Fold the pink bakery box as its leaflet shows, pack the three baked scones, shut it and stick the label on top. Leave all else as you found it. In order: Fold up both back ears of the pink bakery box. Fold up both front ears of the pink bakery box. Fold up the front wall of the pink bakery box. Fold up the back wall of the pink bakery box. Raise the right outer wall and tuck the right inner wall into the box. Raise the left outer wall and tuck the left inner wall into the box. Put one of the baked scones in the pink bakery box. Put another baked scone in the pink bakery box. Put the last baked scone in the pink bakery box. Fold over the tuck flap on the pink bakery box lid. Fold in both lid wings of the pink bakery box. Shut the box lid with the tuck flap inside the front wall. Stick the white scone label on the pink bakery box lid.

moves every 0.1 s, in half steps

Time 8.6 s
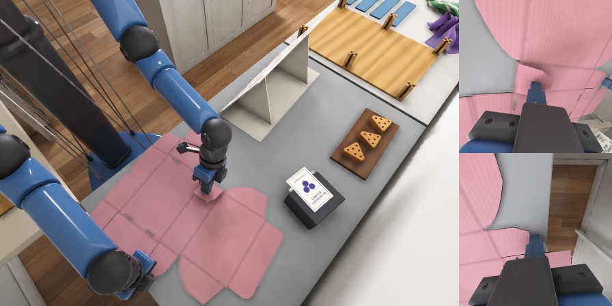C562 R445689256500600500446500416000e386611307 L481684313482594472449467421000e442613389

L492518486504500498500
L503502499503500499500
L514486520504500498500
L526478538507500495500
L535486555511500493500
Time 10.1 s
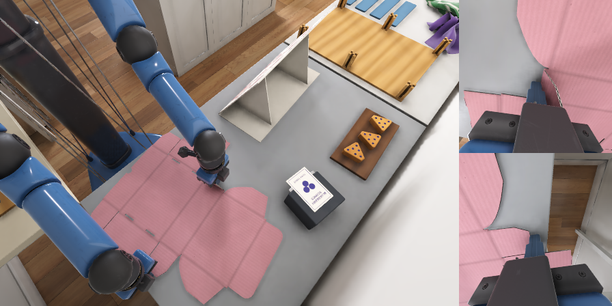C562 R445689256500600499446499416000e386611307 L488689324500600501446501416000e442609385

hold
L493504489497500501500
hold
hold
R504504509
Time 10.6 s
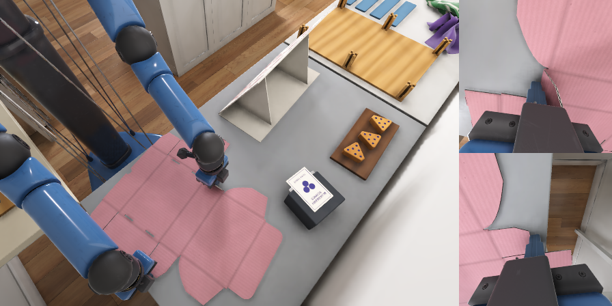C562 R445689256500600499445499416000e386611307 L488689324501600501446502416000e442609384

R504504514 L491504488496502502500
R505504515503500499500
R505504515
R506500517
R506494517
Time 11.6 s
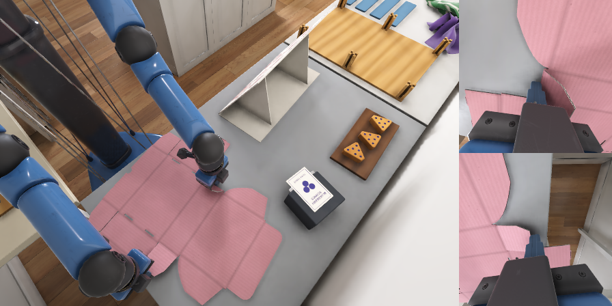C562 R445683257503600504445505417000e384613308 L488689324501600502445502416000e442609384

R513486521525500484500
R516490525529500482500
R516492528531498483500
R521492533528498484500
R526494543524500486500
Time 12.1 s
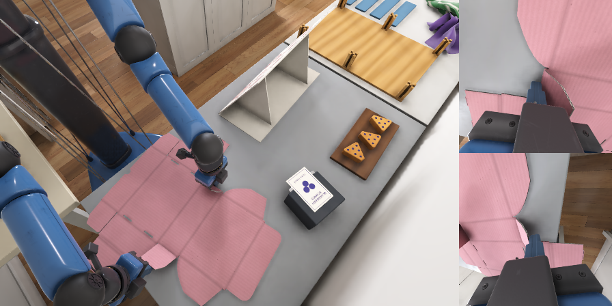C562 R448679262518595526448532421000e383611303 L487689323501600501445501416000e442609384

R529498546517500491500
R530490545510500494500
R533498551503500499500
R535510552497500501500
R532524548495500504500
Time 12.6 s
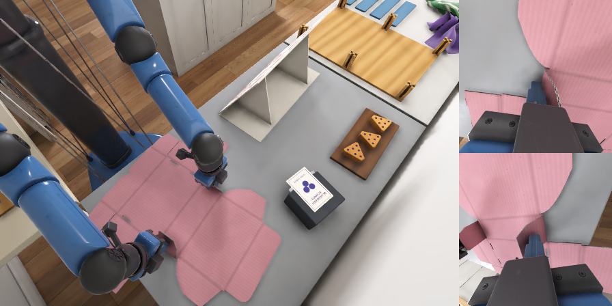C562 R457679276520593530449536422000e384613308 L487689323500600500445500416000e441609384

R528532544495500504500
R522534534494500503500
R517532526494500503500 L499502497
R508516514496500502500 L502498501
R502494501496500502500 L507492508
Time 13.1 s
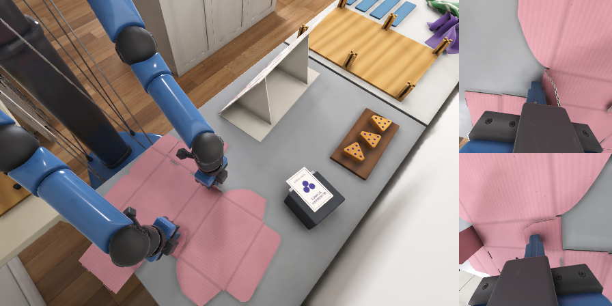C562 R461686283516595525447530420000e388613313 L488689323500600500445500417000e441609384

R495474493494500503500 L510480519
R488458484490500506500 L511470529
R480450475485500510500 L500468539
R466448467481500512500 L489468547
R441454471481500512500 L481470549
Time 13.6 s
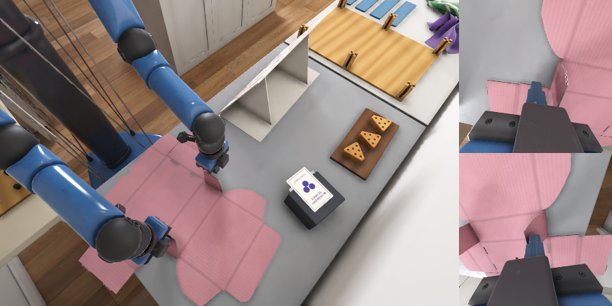C562 R455674276508599512446515417000e386615315 L488681333500600500445499416000e438616393

R416462477481500512500 L476470551
R400472486481500512500 L465472556
R390482499487500511500 L455478562
R387500509493500508500 L441486570
R387516516 L429492575
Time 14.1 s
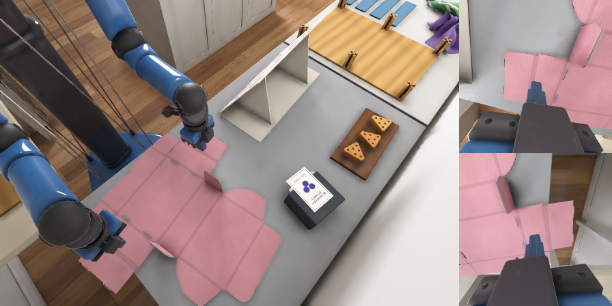C562 R430669275500600500445500417000e368626324 L478675348500600499445499416000e426626408

R391524521 L426496577
R396528521 L427500576
R407532521 L434514566
R424536521 L445528556
R442536517 L458532545
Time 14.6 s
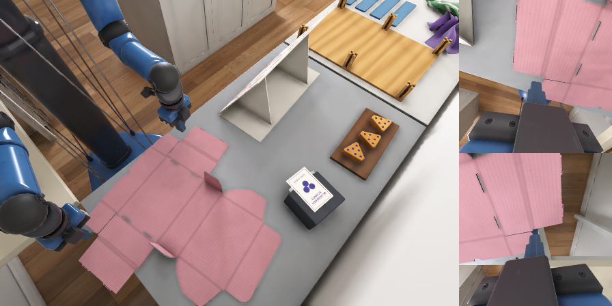C562 R401678282500600500445500417000e349632338 L458678368500600500445500416000e409632428

R455532514 L469530533
R477518508 L483518518
hold
R500500500
hold
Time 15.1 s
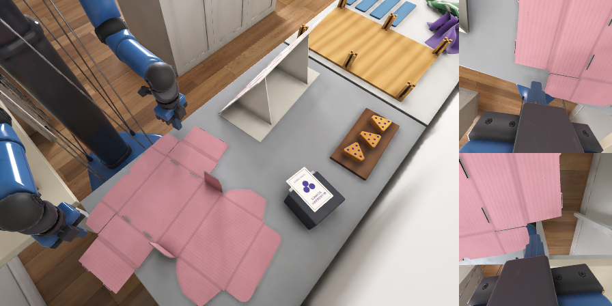C562 R397681283500600500445500417000e345632342 L455681372500600500445500416000e405632433

hold
R496504500498500499500 L498508499
R494512499 L496516495501500498500
R494518499 L494522494
R494522499 L496524495500502500500
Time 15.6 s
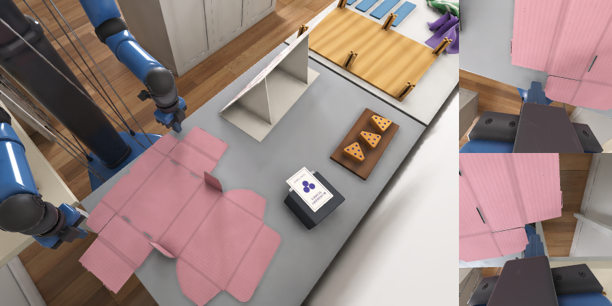C562 R396684283500600500445500417000e344632343 L454685371500600500445501416000e405632433

R497522501 L498526496
R501522503 L499524495
R501518503 L494518490
R501514503 L488510484
R502506504 L483506477
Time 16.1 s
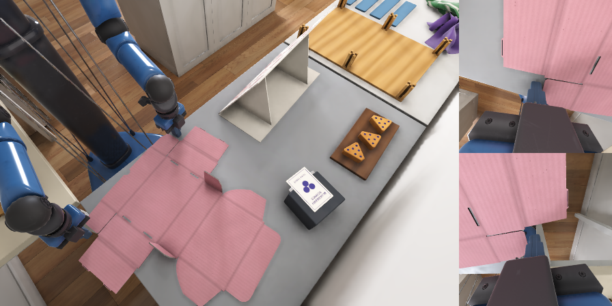C562 R396689284500600499445500417000e343632344 L453689369501600501444501417000e405632432

R504502505 L480506470
R505500503 L482504471
L484504475
R504500505 L485504478
hold
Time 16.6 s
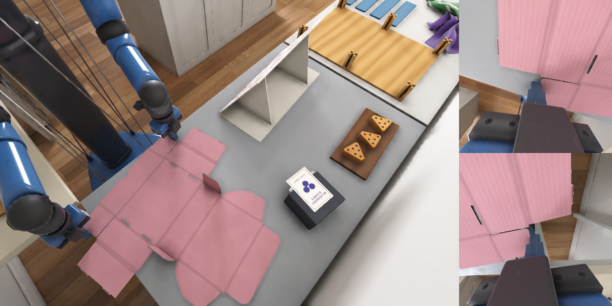C562 R396689283499600498445498417000e343632344 L451689366502600503445504417000e406632431

L489498482
L490494481
L490486481
L489480482490500506500
L489478482486500508500
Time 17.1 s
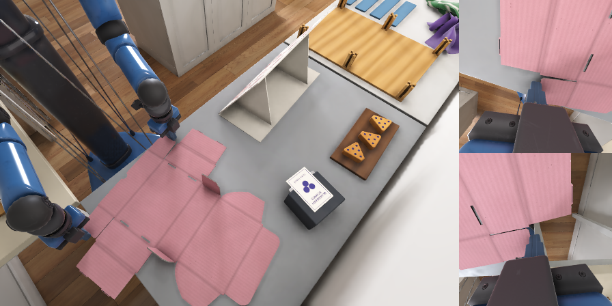C562 R395689282499600497445497417000e343632344 L450686364501600501445501416000e406632431

L489478482482502511500
L490480481479502513500
L489484480475502516500
L486486476471502518500
L484488475468502519500
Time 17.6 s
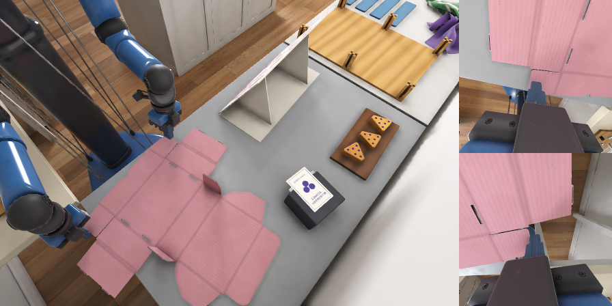C562 R396689284499600498445498417000e343632344 L448681361489598483446479419000e405632433

L483490474474500517500
L483484474478500515500
L478484466485500510500
L473488459493500505500
L468496452
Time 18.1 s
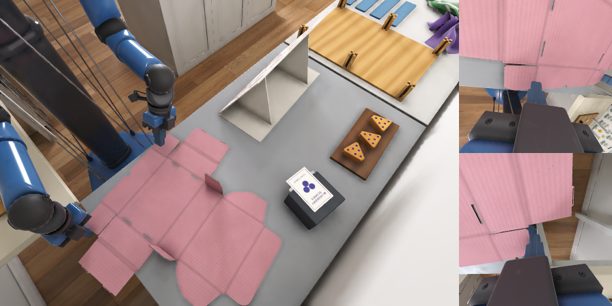C562 R397689284500600499445500417000e343632344 L442678352479593469449463423000e405632433

L467508449501500498500
L470520453505500496500
L472530456506500497500
L477532464506500497500
L483530474505500496500
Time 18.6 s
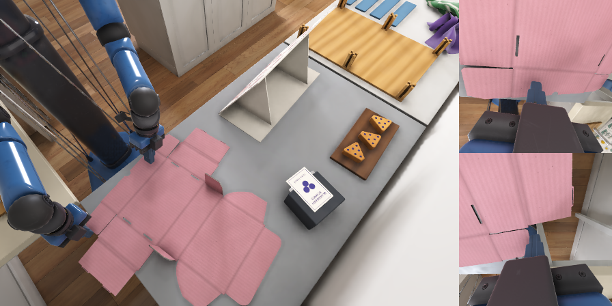C562 R397689284500600500445500417000e343632344 L434685340482595474447469421000e408632427

L491516488
L501500503501500498500
L513484521504500498500
L525476537507500495500
L533486551514500492500
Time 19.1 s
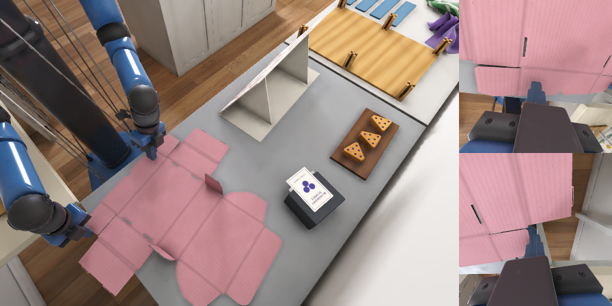C562 R397689284500600500445500417000e343632344 L437683345486597479446474420000e408632427

L536500558518500489500
L530516545519500488500
L517528526519500488500
L506528510516500488500
L499522497512500491500
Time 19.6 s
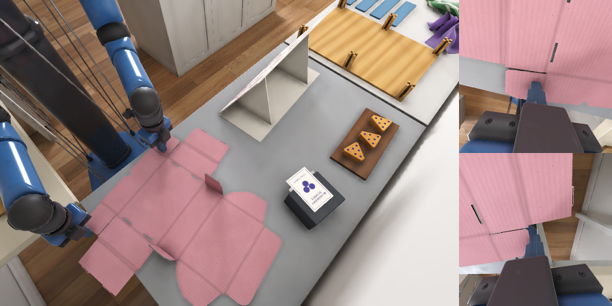C562 R397689284500600500445500417000e343632344 L443688353497600494445494417000e408632428

L494514490510500494500
L488510484507500495500
L486510480504500498500
L488510481502500501500
L490510485
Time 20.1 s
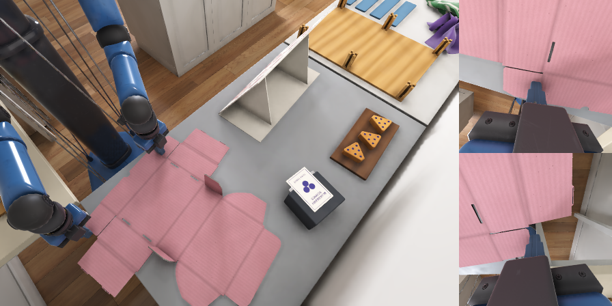C562 R396689284500600499445499417000e343632344 L441688351501600502445502417000e409632423

hold
hold
hold
hold
hold
hold
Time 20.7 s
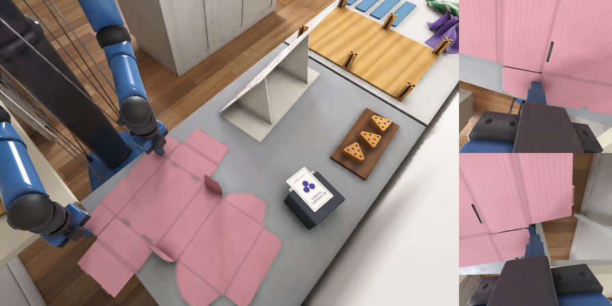C562 R396689284499600499445499417000e343632344 L441688351501600502445502417000e409632423

R505502503 L495502493
R506502501 L498494496
R506500497501502498500 L503482502
L509476512
L522480531
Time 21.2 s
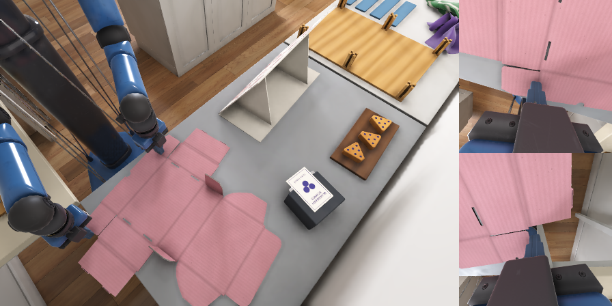C562 R397689283500600499444500417000e344632343 L442685351500600501444501417000e409632424

L534486545
R500500500 L543490554
L546494556500502500500
L536504546
L524512530
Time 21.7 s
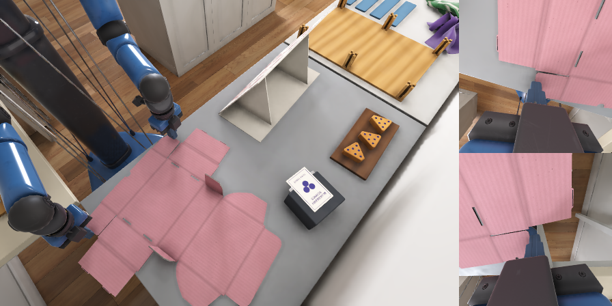C562 R397689284500600499444500417000e344632343 L452683364500600500444500417000e407632430

L513522517501500498500
L507528508
L502526504
L502520504
L501512503
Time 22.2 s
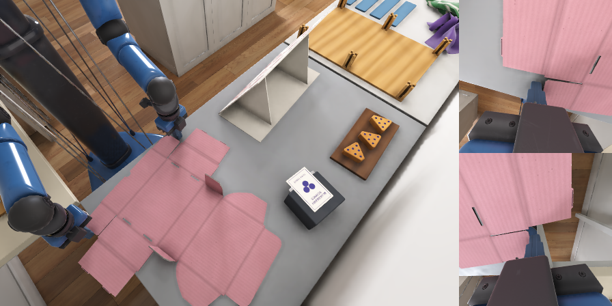C562 R397689284500600499444500417000e344632343 L454689367500600500444500417000e406632431

hold
hold
hold
hold
R502498501
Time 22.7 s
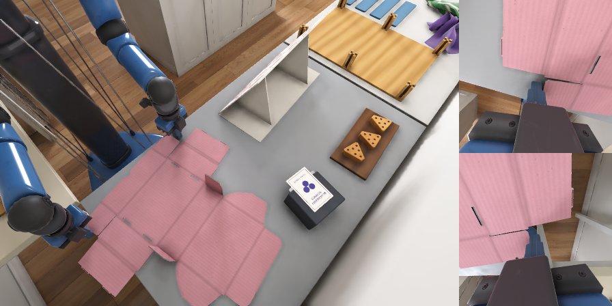C562 R397689284500600499444500417000e344632343 L454689367500600500444500417000e406632431

hold
R503500499
hold
hold
hold
R503500502 L499508497
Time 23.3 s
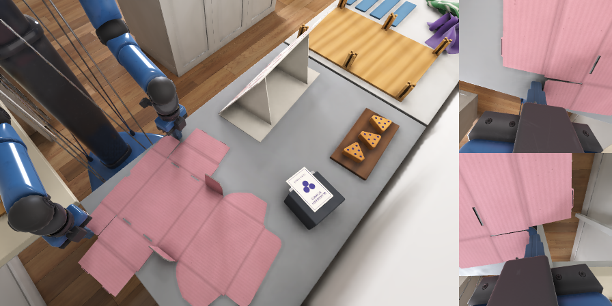C562 R397689284500600499444500417000e344632343 L454689367500600500444500417000e406632431

R504500505 L496506491
R506500506 L492506486
R506500506 L490504481
R506500506 L490504481
R507502508 L490504481
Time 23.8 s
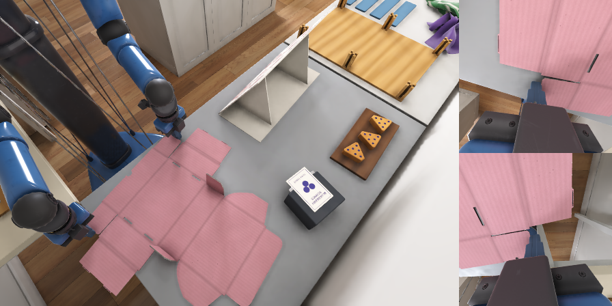C562 R398689284499600498444498417000e344632343 L454689366501600502444503417000e407632430

R508502509 L490502481
L490500481
L490494481
L491488483
L491484483493502505500
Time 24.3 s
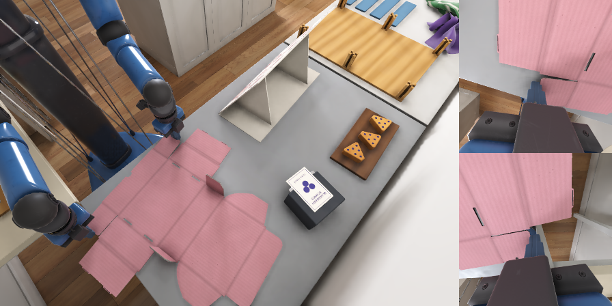C562 R398689284499600497444497418000e344632343 L453687365501600502444503417000e407632430

L490482485490500506500
L490482485486500508500
L491484483481500512500
L489484482478500515500
L489484482475500516500
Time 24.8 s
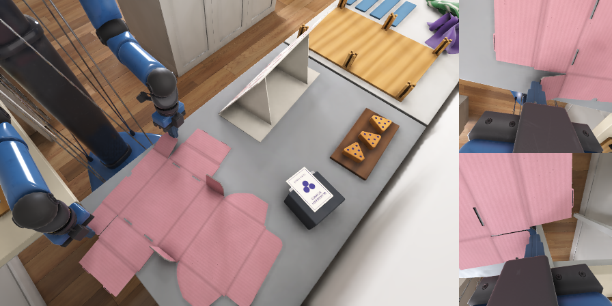C562 R398689284499600497444497417000e344632343 L452682363492599489444487418000e406632431

L487488479474500517500
L486490476474500517500
L480492470475500516500
L478488469481498512500
L474486462489498507500
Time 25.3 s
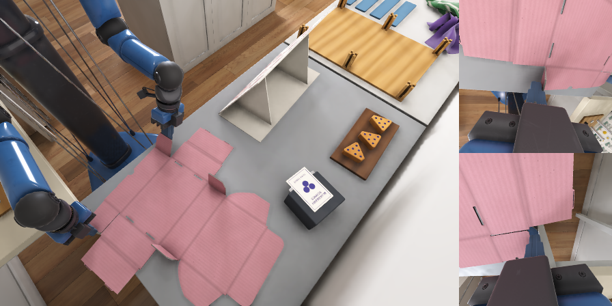C562 R399689285500600499444499417000e344632344 L448679356480593470448464423000e405633432

L469490454
L468502452500500500500
L468514452504500498500
L470524455505500496500
L475530460506500497500
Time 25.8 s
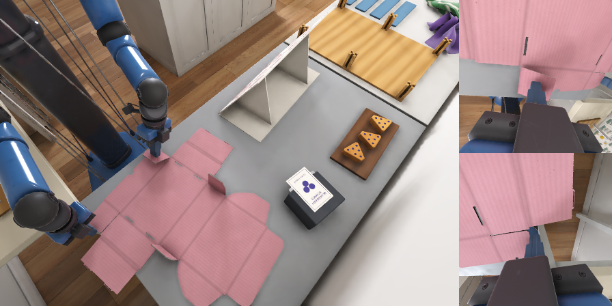C562 R399689285500600499444500417000e344632344 L439681345481594472447466422000e408632428

L479532467504500498500
L483528477504500498500
L492512491
L503494506501500498500
L516484525505500496500
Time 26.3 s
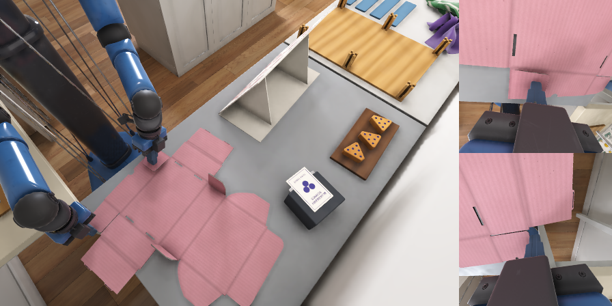C562 R399689285500600499444500417000e344632344 L437685341484596476446471421000e409632425

L527478541508500493500
L535488552514500492500
L537502556518500489500
L529518542519500488500
L515528522519500488500
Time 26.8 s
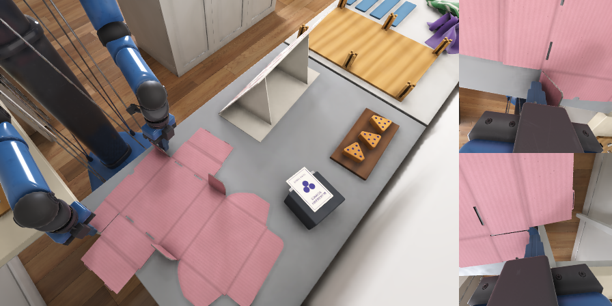C562 R399689286500600499444500417000e344632344 L445685353493599490444487418000e408632428

L505528507515500490500
L498524496512500491500
L493514489508500493500
L490504485505500496500
L488504481504500498500
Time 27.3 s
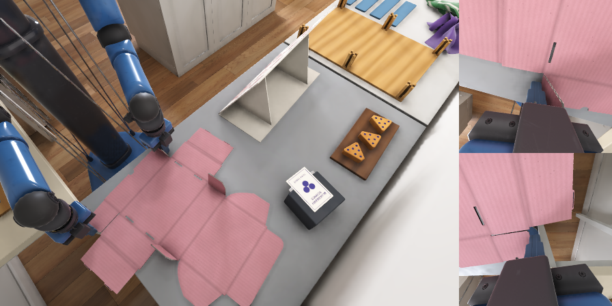C562 R399689285500600499444499417000e344632344 L445689352500600500444500417000e409632424

L489504482503500499500
L490504485500500500500
L492504486
hold
hold
R501502503503500499500 L502504489
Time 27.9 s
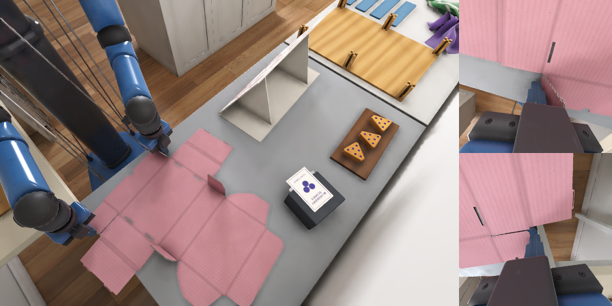C562 R399689285500600498444498417000e344632343 L444689352502600502444503417000e410632423

R500502500503502499500 L507504492496502502500
R500504500 L509504492496502502500
R502504501503502499500 L509504492
R507504504 L508504491497500501500
R509504508 L502504489
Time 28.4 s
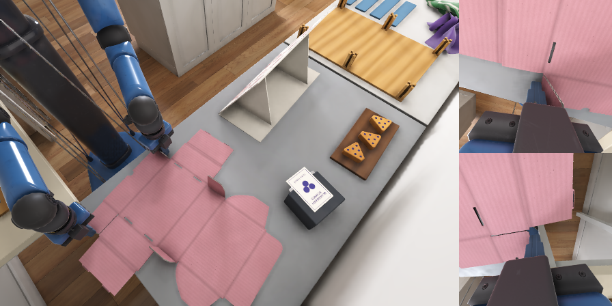C562 R399689285500600499442500418000e344632343 L445689351500600502442501418000e410632422

R510504510 L500504488
R511504513 L499504486
R511502513 L497504485
R511498513
R510490515 L499504486495500501500
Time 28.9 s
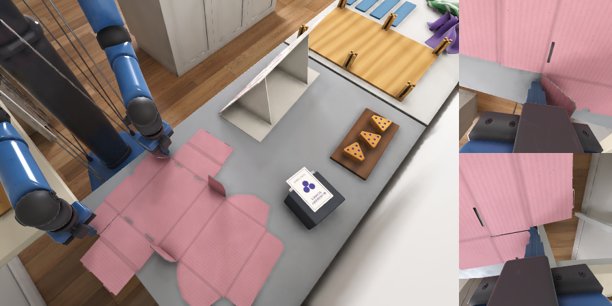C562 R399689285499600498442498419000e344632343 L445689351501600503442503418000e410632422

R510486515
R512484516509498496500
R512484516514498492500
R512484516516498488500
R512484516520498486500 L499504486
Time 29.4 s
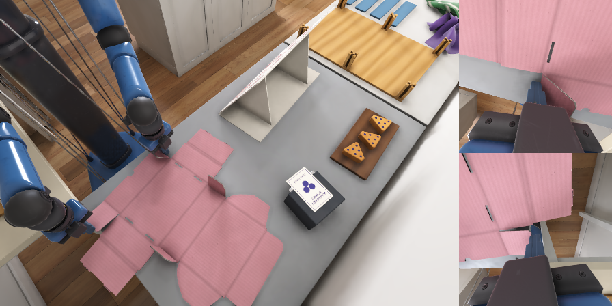C562 R400684286503600503442504419000e344632343 L445689351501600503442503419000e410632422

R512486519525498484500
R514490520529498482500
R516492525529498482500
R520494530528498484500
R525496537521498487500
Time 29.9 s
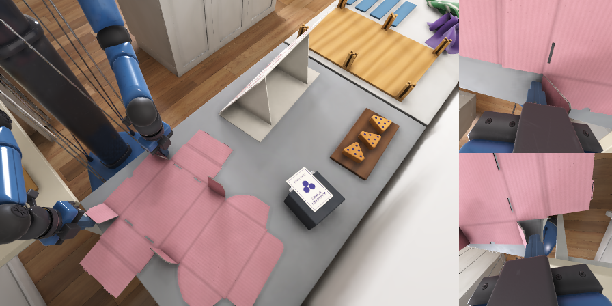C562 R403679291518595525445530422000e346632340 L445689350501600502442502418000e410632421

R527486537515500490500
R531490543 L500504496
R533500547501500498500
R535514548496500502500
R533526547495500504500
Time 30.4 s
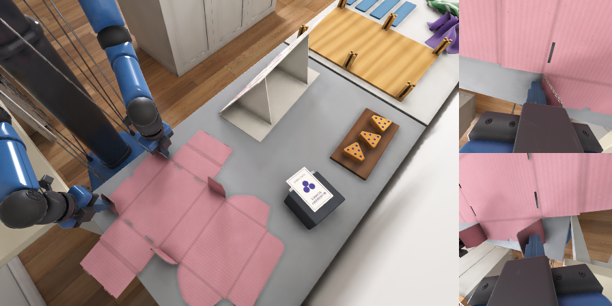C562 R412679303521593529446536424000e344632343 L445689350501600501442501418000e410632422

R530534540495500504500
R523534532495500504500
R518526522496500502500 L501502498
R509514512497500501500 L503496502
R502492501495500501500 L512482511
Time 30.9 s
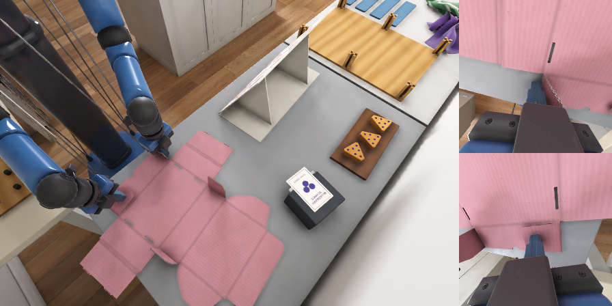C562 R417686311518595525445531422000e343632344 L445689350501600501442501418000e410632422

R495472493493500505500 L516468521
R487458483489500507500 L511456520
R483452474485500510500 L508446514
R478448466481500512500 L503442506
R474448462479500516500 L502442501
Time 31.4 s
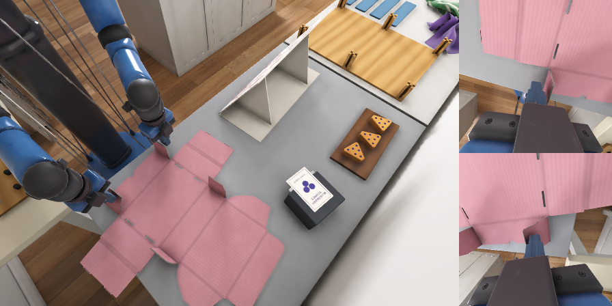C562 R413675306510599513443516419000e344632344 L448676354500600500442500418000e410632423

R478456466479500516500 L503448499
R483466477480500514500 L502458501
R493480489 L499478502
R498492499496500502500
L500500500
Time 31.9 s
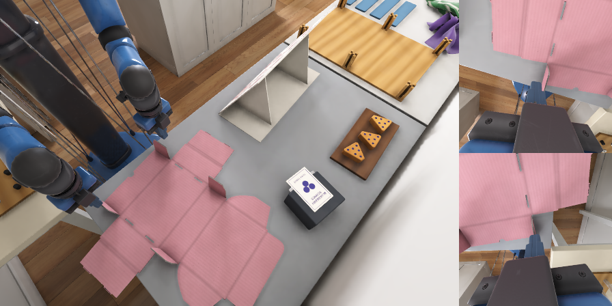C562 R410667300501600500442500418000e346632343 L448667354500600500442501418000e411632421

hold
hold
hold
R498502499
hold
hold
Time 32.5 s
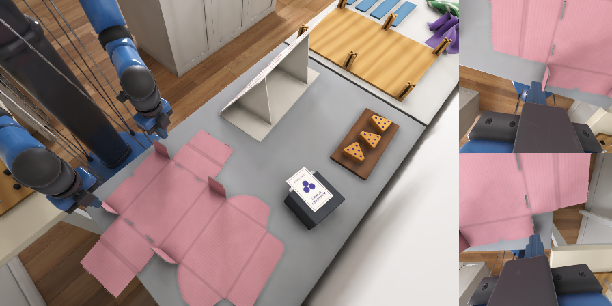C562 R410667300501600500442500418000e346632343 L448667354500600500442501418000e411631421

hold
R498498515500480500530 L508498477497518501540
R495498532500458500500 L517496450495538501540
R494498543500444500500 L524494431495552501540
R493498549498434499500 L529492422493560500540
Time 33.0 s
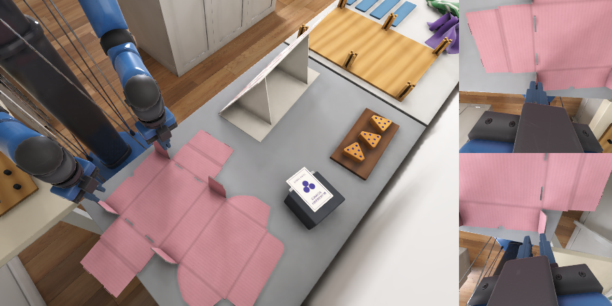C562 R409667308501600499473499404026e343632345 L452666343499600497420497440009e415630414

R492498553498430499500 L531492418492564502540
R492498553500430500500 L528494419492566502540
R492502551501432503500 L525498420490564501540
R492510546502434504500 L521504422488564500540
R494526538502440504500 L514520427484562500535
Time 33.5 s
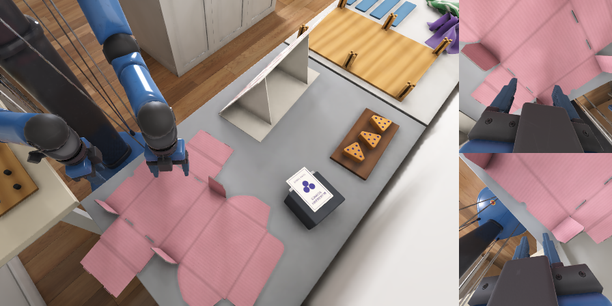C562 R407668321500600500537500407030e335632348 L459667320493599490400493498081e425622396

R497540529502444501500 L506536434479560500500
R495548525500446500500 L500546440478560499500
R494550522500448500500 L499548442478558499500
R498548520501452498500 L499546446479552500500
R498544515501460498500 L498544455482544499500
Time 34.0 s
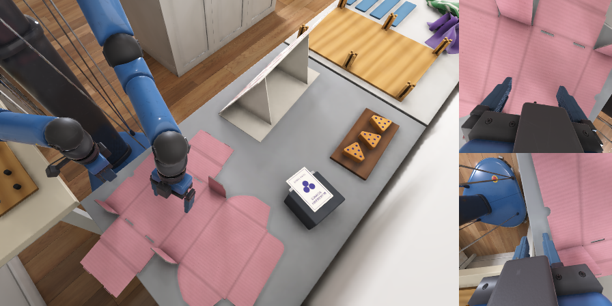C562 R406682327500600500577500436030e330632349 L459679304484596477414498551094e430617388

R499534509500476500500 L499540474488528500500
R501526503 L499536490
R503522499500498500500 L498534499498502499500
R503520499 L499532502
R506514497 L500522500
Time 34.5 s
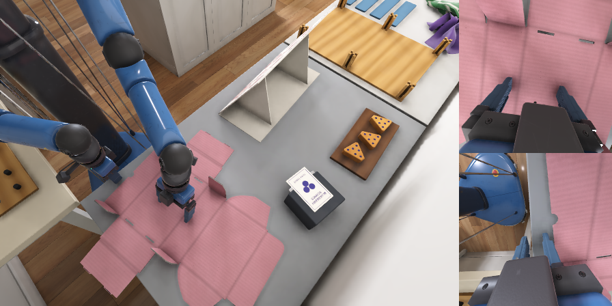C562 R406689328499600500582500442030e329632349 L459687301482595475419500559094e432613384

R510510494 L499518502
R513506489 L499520502
R516504488
R516504488
R513504489
